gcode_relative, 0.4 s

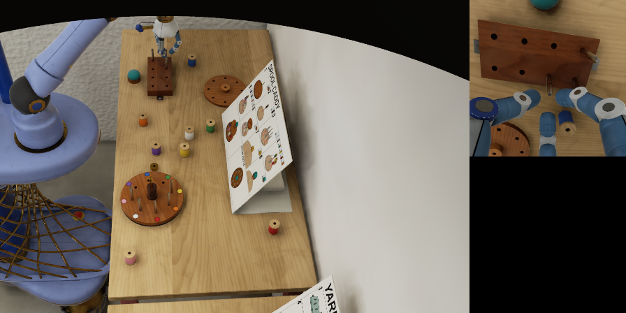R 441 398 118, 0 1 -100, 34 94 1, 20, tips 0 -17 146, 16 9 147, -15 9 147. Base. Camera 482 -1202 1512, 10 62 -78, 100 -7 7

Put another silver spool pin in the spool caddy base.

G91 G1 X-0.1 Y1.7 Z-12.3 A0.0 B0.0 C0.0 S19.8
